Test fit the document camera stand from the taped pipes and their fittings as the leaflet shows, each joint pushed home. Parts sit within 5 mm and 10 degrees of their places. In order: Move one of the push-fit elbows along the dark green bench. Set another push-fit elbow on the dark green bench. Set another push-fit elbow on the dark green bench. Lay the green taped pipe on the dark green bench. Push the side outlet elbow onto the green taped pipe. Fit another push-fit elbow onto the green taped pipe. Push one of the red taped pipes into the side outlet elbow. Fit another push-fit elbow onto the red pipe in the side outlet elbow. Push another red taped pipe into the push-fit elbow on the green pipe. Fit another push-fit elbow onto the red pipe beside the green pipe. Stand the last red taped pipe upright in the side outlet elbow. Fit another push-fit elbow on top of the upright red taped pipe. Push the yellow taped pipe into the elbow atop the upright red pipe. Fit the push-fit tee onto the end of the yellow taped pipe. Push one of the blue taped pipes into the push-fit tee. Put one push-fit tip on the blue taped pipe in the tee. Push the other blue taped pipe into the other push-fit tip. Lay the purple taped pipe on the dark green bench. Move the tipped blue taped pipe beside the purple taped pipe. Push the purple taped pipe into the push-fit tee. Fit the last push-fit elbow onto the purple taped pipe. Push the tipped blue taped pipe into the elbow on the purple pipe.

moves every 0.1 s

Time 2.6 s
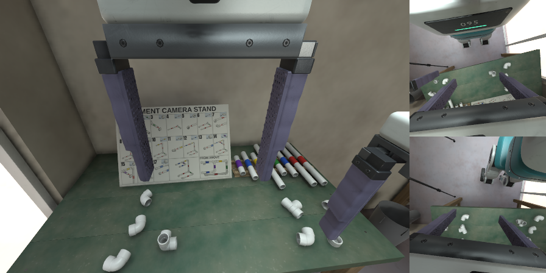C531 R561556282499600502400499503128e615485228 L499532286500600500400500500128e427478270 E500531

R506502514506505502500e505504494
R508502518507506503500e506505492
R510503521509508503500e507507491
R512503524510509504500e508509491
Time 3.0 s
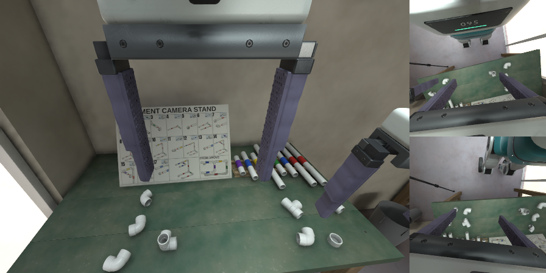C531 R564557290496599514401494512128e618488226 L499532286500600500400500500128e427478270 E500531

R513502526511509505500e509511491
R514502528512509505500e510513490
R516502529513509505500e510514490
R517502531514509506500e511516490
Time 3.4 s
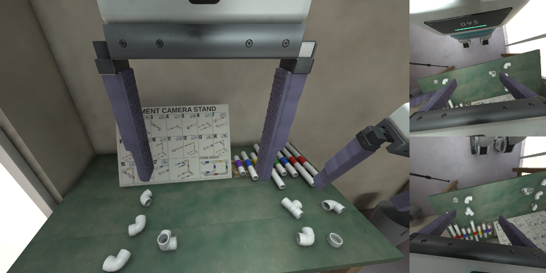C531 R571558302491594532404483524128e623493221 L499532286500600500400500500128e427478270 E500531

R516502532514509507500e512518491
R516501532515509508500e512521490
R515500532515509508500
R512500532516508508500
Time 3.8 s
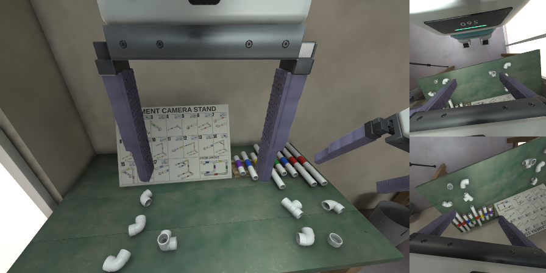C531 R578559316486584553411465531128e628503218 L499532286500600500400500500128e427478270 E500531

R509500531516506509500
R504499530517504510500
R499496530518501510500
R493491530520498509500e508527501
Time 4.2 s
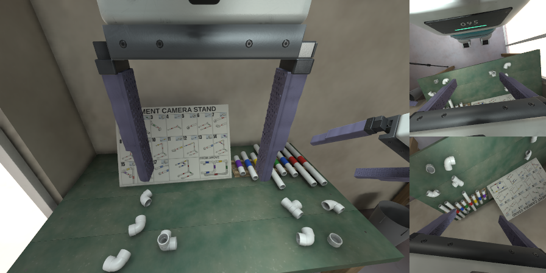C531 R580558330478564573420445524128e633515216 L499532286500600500400500500128e427478270 E500531

R487484530522495507500e508529505
R481477527524492505500e507530508
R476470522526489502500e505528510
R471464515527487498500e503523512
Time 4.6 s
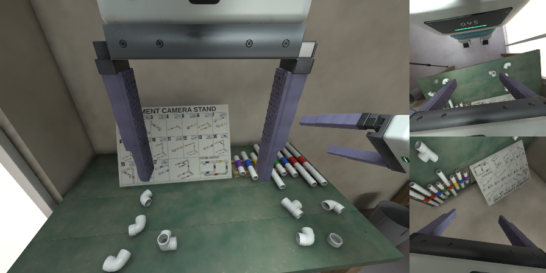C531 R572549342463532587424436492128e636528219 L499532286500600500400500500128e427478270 E500531

R467462508528485495500e503522513
R463463501528484493500
R459464493529483491500
R455469485529481489500
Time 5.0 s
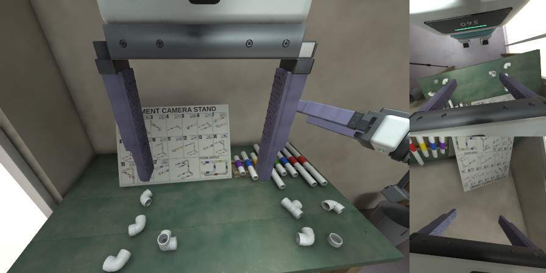C531 R555532343443500582426457449128e637537226 L499532286500600500400500500128e427478270 E500531

R452477478528480487500
R451485472527479485500
R450495467527478483500
R451507462526478482500
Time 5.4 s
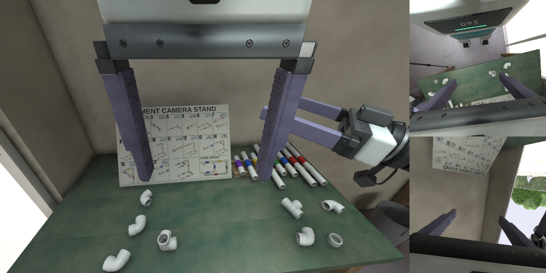C531 R533526331418486556443502418128e636543235 L499532286500600500400500500128e427478270 E500531

R454518460524478480500
R459528459523478479500
R465537461522478477500
R472545464521479476500
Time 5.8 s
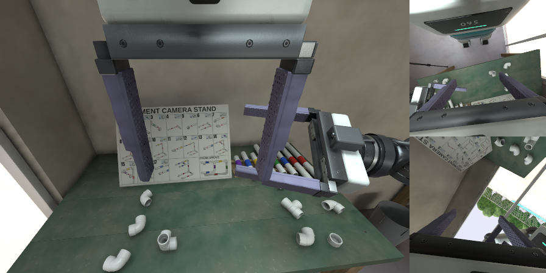C531 R514537313402501522481546413128e633546245 L499532286500600500400500500128e427478270 E500531

R481551469520480475500e493496521
R489555474519481474500e492491522
R498556481518483473500e492493520
R506556489517485472500e492494519
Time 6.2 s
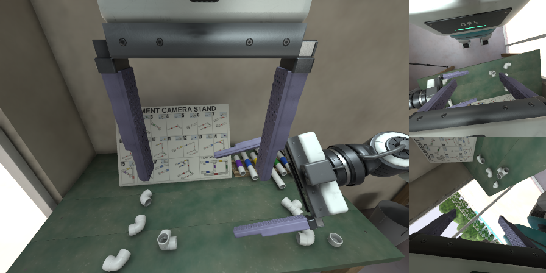C531 R509561301407537499528567432128e630543255 L499531286500600500400500500128e427478270 E500531

R514554496516486472500e491491519
R520550503515487472500e490491519
R525545509515489473500e491488517
R529540514514491474500
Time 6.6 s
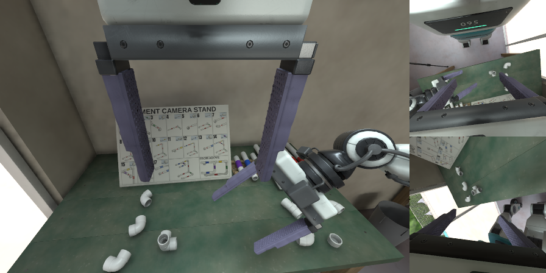C531 R515581301428569495563563454128e625540263 L499532286500600500400500500128e427478270 E500531

R532532518514492475500
R533525521513493476500
R532520522512495477500
R532514523512496479500e493488509
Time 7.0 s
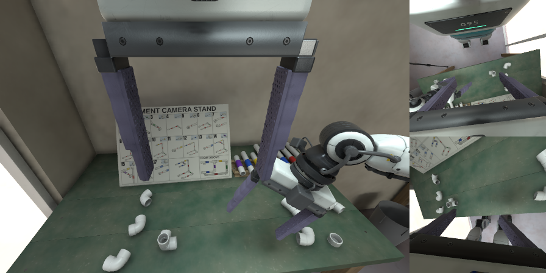C531 R531596311462593506589538475128e622536268 L499531286500600500400500500128e427478270 E500531

R530508523511497481500e493487508
R528504522510498482500e493489508
R525500521509498484500
R522498518508499487500
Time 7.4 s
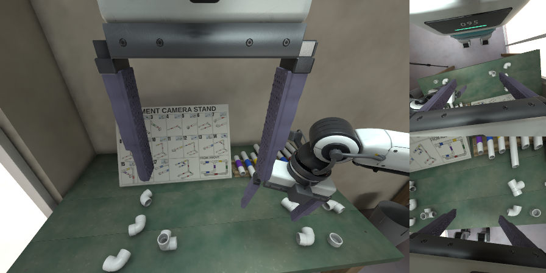C531 R544598320488597520597515484128e619531272 L499532286500600500400500500128e427478270 E500531

R519497515507499489500
R516497513506499491500
R512496511504500493500
R508497507503500495500
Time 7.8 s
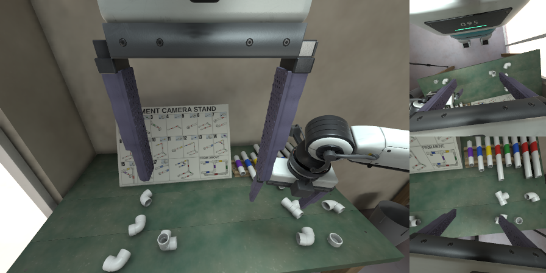C531 R551596326502596528599503485128e617529273 L499531286500600500400500500128e427478270 E500531

R504499503502500497500
hold
R500500500
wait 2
B500500498
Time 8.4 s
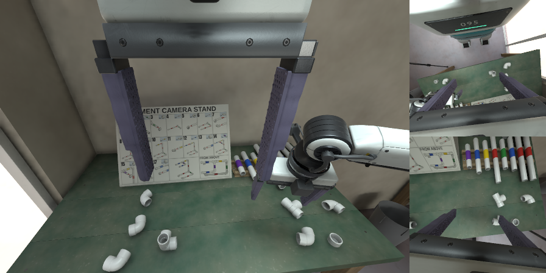C531 R553596327504595530599500485128e617529273 L499531286500600500400500500128e427478270 E500531

B501500493
B503500485
B505500476
B506500467
